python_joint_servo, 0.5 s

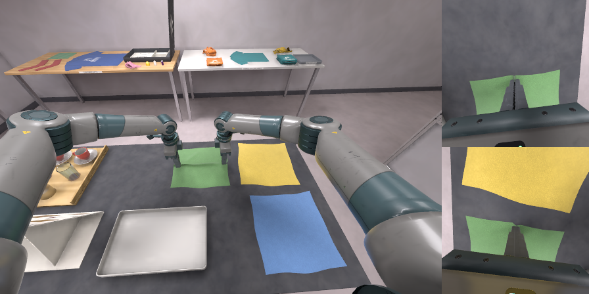R joints 76 14 -96 71 -100 77 -33, 678 -48 13, 0 0 -100, -100 -3 0, 0. L joints 84 29 -111 81 -92 65 -35, 671 192 13, 0 0 -100, 100 3 0, 2. Torso joints 801. Base. Camera 138 -3 678, 70 -4 -72, -5 -100 0
right.servo_j([1.324, 0.243, -1.683, 1.244, -1.751, 1.336, -0.569])
right.gripper.move(0.000)
left.servo_j([1.472, 0.499, -1.946, 1.412, -1.598, 1.137, -0.605])
left.gripper.move(0.002)
torso.move(0.801)
base.move(0.000, 0.000, 0.000)

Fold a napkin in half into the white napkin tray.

right.servo_j([1.337, 0.235, -1.678, 1.252, -1.743, 1.350, -0.557])
right.gripper.move(0.004)
left.servo_j([1.471, 0.500, -1.946, 1.411, -1.598, 1.136, -0.605])
left.gripper.move(0.005)
